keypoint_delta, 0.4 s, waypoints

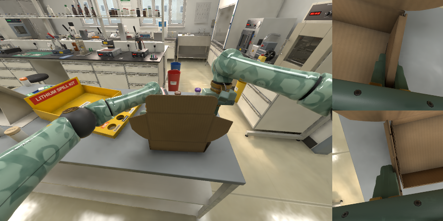R 191 316 342, -2 99 -14, -100 -1 5, 0. L -64 428 333, -3 86 -51, -100 1 6, 9. Base. Head 6 39. Camera 1304, 0 63 78, 100 0 0

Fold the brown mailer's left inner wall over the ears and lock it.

R483504500532499498472499501 L500502501505499497496499497 B500500500 E499500
